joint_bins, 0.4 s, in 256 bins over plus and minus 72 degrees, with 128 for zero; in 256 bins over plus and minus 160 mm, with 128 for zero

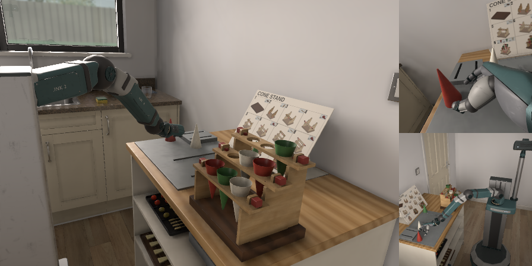R joints 54 75 60 -17 67, 576 -643 50, 80 -16 -57, -20 -98 0, 34, tips 15 13 125, 15 81 126, 7 43 74. Torso joints 722. Base. Camera -593 -130 473, 83 -47 -31, -48 -88 4

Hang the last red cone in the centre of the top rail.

127 134 118 132 128 91 128 128 128 128 128 128 128 128 128 128 128 128 128
